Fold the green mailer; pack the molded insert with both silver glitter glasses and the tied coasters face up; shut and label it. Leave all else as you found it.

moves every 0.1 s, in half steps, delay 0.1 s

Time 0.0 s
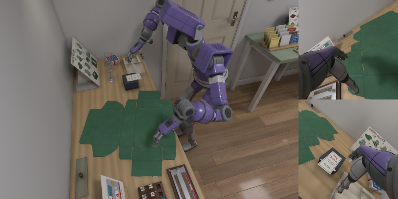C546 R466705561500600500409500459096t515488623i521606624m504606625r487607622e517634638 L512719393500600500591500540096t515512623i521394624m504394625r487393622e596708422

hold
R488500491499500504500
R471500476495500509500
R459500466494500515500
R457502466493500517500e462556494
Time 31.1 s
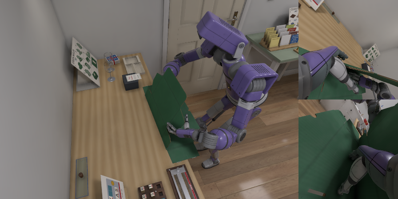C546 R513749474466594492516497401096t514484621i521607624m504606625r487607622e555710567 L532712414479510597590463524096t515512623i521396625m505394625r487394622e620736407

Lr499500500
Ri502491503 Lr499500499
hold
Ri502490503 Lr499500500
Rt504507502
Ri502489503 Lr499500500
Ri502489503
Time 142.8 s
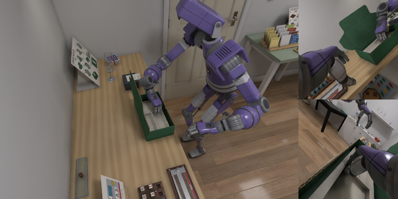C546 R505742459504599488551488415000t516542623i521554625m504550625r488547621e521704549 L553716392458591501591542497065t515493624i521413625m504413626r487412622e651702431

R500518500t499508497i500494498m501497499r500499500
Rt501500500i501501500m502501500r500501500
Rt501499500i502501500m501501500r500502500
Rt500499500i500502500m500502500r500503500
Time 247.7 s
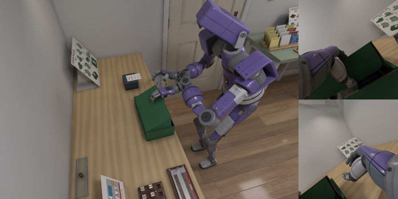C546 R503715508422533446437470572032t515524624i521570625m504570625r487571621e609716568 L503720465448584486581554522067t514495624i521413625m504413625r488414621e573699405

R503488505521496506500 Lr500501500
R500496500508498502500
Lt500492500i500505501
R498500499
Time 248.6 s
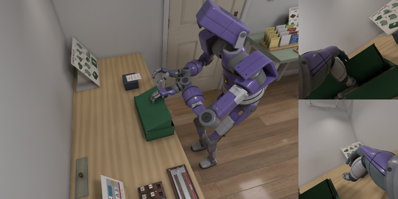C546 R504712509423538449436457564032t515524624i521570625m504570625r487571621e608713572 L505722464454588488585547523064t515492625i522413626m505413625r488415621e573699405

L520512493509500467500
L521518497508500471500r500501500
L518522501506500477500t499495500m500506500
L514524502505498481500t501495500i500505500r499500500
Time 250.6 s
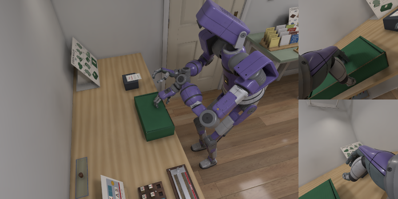C546 R504712509423538449436457564032t515524624i521570625m504570625r487571621e608713572 L512729465486599496595514527063t515491625i521415626m504413625r488414621e574700405

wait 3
R498500499
Lm501505501
hold
hold
Rt500499500
Rt500494501i499507502m500494497r500498499
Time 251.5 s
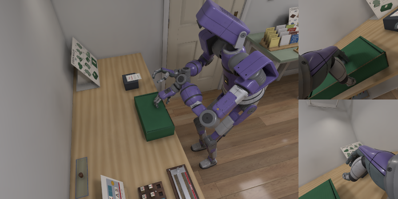C546 R504712509423538449436457564032t515524624i521570625m504570625r487571621e607713572 L512728465486599496595514527062t515491625i521415626m504415625r488414621e574700405

Rt500483502i497519502m500480483r501484491
Rt500473500i495526500m501475465r502471473
Rt500471498i495524498m502482457r502473455
Ri497517497m501493472r501488460
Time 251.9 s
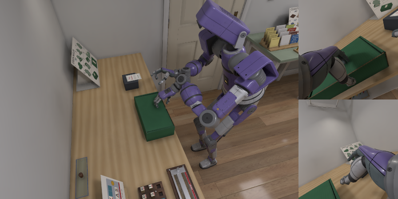C546 R504712509423538449436457564047t515507626i518589627m505550606r488553610e607713572 L512728465486599496595514527062t515491625i521415626m504415625r488414621e574700405

Rm501500486r501499475
Rm500500495
Rr500500496
Rm500500498
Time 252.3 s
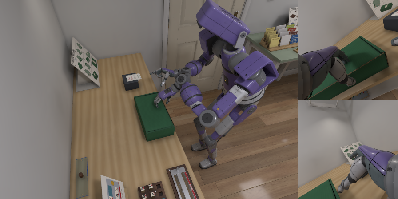C546 R504712509423538449436457564071t515488623i516604624m506544576r490541568e608713572 L512728465486599496595514527062t515491625i521415626m504415625r488414621e574700405

hold
R495504509506498502500t500509501i499496501 L502498499
R486510529519496507500t500514501i499490501 L508476494
R479516546530494510500t500515501i499488501 L513454483m500504500
R477520554536494512500t500512500i500491499e492464544 L519438466m499498500
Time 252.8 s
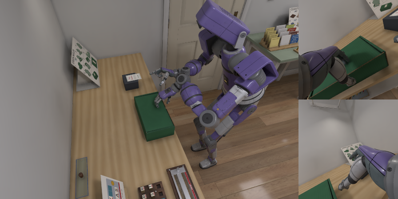C546 R503713512423540450436452560060t515496624i515598626m506544574r490541567e607712575 L513727464487599497595514527060t515491625i521415626m505418626r488414621e574700405

R477520554536494514500t500513500i500491499e491464541 L524438450500502500500m499496500
R478518552536494514500t500514500i500490500 L523450446498508499500
R477520554536494514500t500513500i500487500 L516462448499516498500t500496500i500504500m500506500r500505500
R475520553536492512500t500510500i500488500 L509478459499524496500t500491500i500509500m500512500r500510500
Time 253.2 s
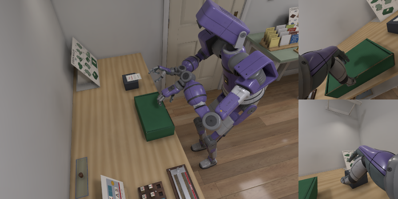C546 R498717523421544457439433542036t515513624i515585625m506544574r490541567e606704583 L518715455487599497596514524061t515491625i521415626m504416626r488414621e575695396

R475522553536492512500t500499500i500498500 L503492466499532496500t500489500i500511500r500512500e530472442
R475520555536494514500t501510498i502488498m500500499r500500498e480468528 L500498469499536496500t500491500i500505500r500505500
R477520554536494514500t500501500i500496500m500500501r500500499 L498500468499536496500t500497500i500505500r500504500
R478520552536494514500i500498500m500500501 L498500470499536496500t500501500i500501500m500501500
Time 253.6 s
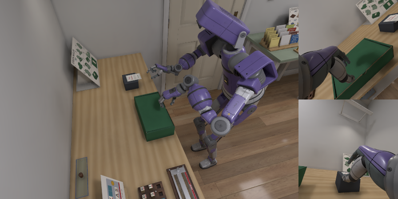C546 R493722535419547465445419519023t515521624i515574625m506544574r490541566e603698589 L519712448489599498599511503040t515481625i521425626m504427626r488425622e582690384

R477522554536494512500t501511498i501489498m500500499r500500499 L500502471499536496500t500497499i500505499m500502499
R477520556536494512500t500499500i499500500m499500500r500500501 L498500470499536498500t500499500i500501500m500501500
R480516544528494510500t500498500m500500501 L498500470499536498500t500497500i500502500m500501500
R489510526517498507500i499506501m500500501 L498500468499538496500t500499500i500499500m500499500
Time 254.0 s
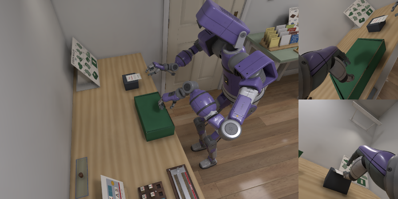C546 R488726546416548474452412494010t516529623i516564624m506543573r490541565e597691594 L519712442491600499597508477035t515479624i521429625m504429625r488427622e589685376

L500500471499536496500
L498500470499536496500
L498500470499536496500
L498500468499536496500
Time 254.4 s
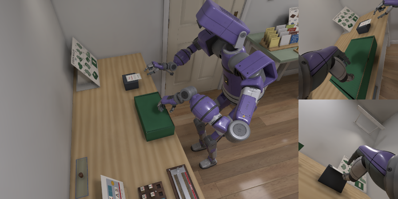C546 R487727550415547476455412487019t515523624i515570625m506544575r490541566e595689595 L519712436494600500589506455035t515478624i521428625m504428625r488427622e593679370

L500500471499536498500
L500500471499536498500
L498500470499536496500
L497500472499536496500
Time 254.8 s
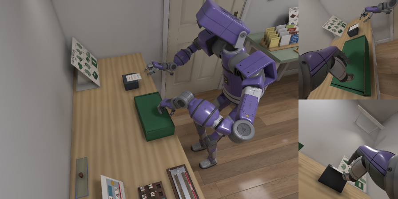C546 R487727550415547476455412487019t515523624i515570625m506544575r490541566e595690595 L518712429497600501571503430035t515478624i521428625m504428625r488427622e595676368

L497500472499536496500
L499500473497536497500
L498500477499532498500
L500500485499518498500
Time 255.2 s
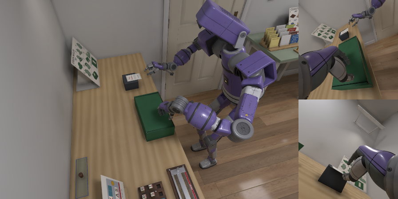C546 R487727550415547476455412487019t515523624i515570625m506544575r490541566e595690595 L518712424500600501554501416035t515478624i521428625m504428625r488427622e593675368

hold
hold
L500500500500500500500
hold
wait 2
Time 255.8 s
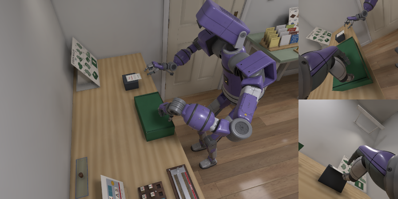C546 R487727550415547476455412487019t515523624i515570625m506544575r490541566e595690595 L518712421500600500544500410035t515478624i521428625m504428625r488427622e592674369

hold
L501500502
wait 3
R483512495
R465522491
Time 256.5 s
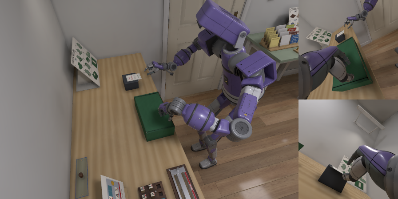C546 R487727550415547476455412487019t515523624i515570625m506544575r490541566e595690595 L518712422500600500544500410035t515478624i521428625m504428625r488427622e592674369

R458526487
R460522487t500502500i500498500
R464516488t500503500i500497500
R465510491t501514497i502487497m500500498r500500498
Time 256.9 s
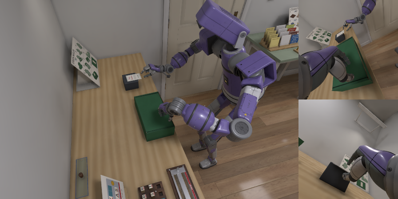C546 R480731548415547476455412487019t515523624i515570625m506544575r490541566e589696590 L518712421501600500544499410035t515478624i521428625m504428625r488427622e592674369

R467508491t500503500i500497500m500500499r500499500
R467504491t501509498i501491498m500500499r500500499
R481502495t499495502i498505502m500500501r500500501
Rt500503499i500496499m500501500r500500499
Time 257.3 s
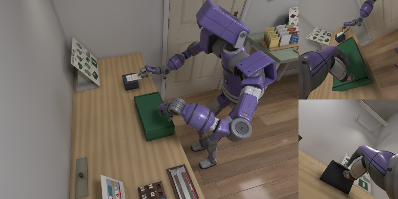C546 R473733546415547476455412487007t516531623i516563624m506543573r490540566e583699586 L518712421500600500544499410035t515478624i521428625m504428625r488427622e592674369

Rt499495501i499505501m500500501r500500501
R500500500t500500501i500499501
Rt500501501i500499501
Rt500504500i500496500
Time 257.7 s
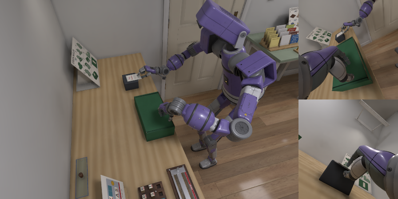C546 R471733545415547476455412487008t515531623i516563625m506544574r490540566e583699586 L518712422500600500544500410035t515478624i521428625m504428625r488427622e592674369

Rt500505500i501494500
Ri500495500
Rt500503500i501495500
Rt500504500i501494500
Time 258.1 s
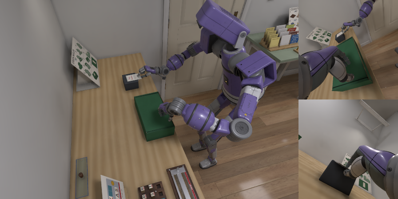C546 R471733545415547476455412487001t515535624i516558626m506543574r490540566e583699585 L518712421500600500544500410035t515478624i521428625m504428625r488427622e592674369

Ri500499500
Rt500504500
Rt500504500
Rt500504500i500500499
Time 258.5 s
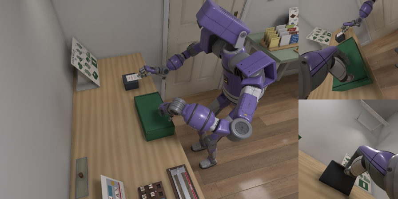C546 R471733545415547476455412487000t515539624i516557626m506543574r490540566e583699586 L518712421500600500544500410035t515478624i521428625m504428625r488427622e592674369

Rt500504498i501492497
Rt502517492i504478491m500500498r500500497
Rt504528485i507467483m500500497
Rt504530483i508465480m500500497r500500497
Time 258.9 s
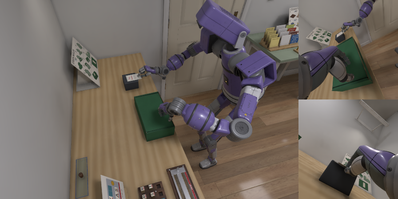C546 R471733545415547476455412487000t516543623i516556625m506543574r490540566e583699586 L518712421500600500544500410035t515478624i521428625m504428625r488427622e592674369

Ri507466480m500500497r500500497
Rm500500497
Rm500500497r500500497
Rm500500497r500501497
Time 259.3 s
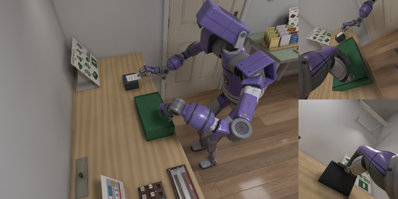C546 R471733545415546476455411488000t516544623i516554625m506544570r490540562e583699585 L518712421500600500544500410035t515478624i521428625m504428625r488427622e592674369

R502504501
R506492502m500500497r500501497
R508478502
R514466502m500500497r500501498
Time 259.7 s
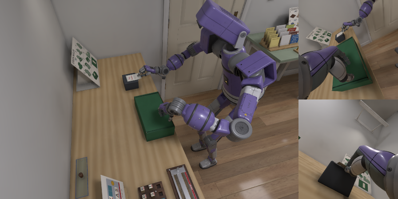C546 R471732545415547476455412488000t516544623i517554625m506544566r490542558e583699586 L518712421501600500544500410035t515478624i521428625m504428625r488427622e592674369

R517456505
R517450505t504526485m500501498r500501499e525480521
R521444508e529476524 Le501494498
R527440507e532470527
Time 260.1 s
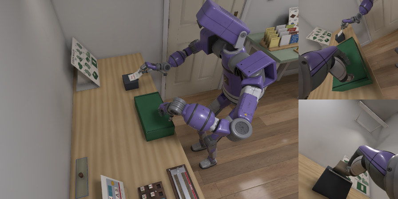C546 R474724546415547476454412487000t516546622i517554625m506544564r490543556e587695590 L518712422500600500544500410035t515478624i521428625m504428625r488427622e592675369

R531434508e534464528
R536434505e536464526
R539436500e540468521
R537450477
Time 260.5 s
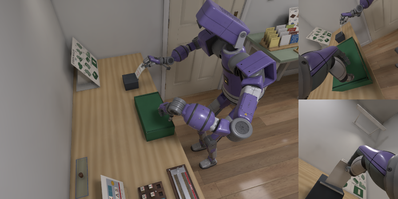C546 R480710548415547476454412487000t516546622i517554625m506545563r490543556e595688596 L518712422500600500544500410035t515478624i521428625m504428625r488427622e592674369

R532464451 L500500500
R525480422e494518490
R520492404e471524486
R518500393e461536475
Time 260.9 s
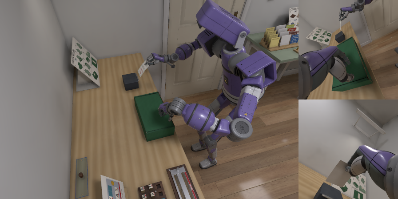C546 R487702541415547476454412487000t516546622i517554625m506545563r490543556e599688596 L518712422501600500544500410035t515478624i521428625m504428625r488427622e592674369

R518502393e464550463
R518500393e465556453
R518502393500498500500e467562444
R518500393e470564434
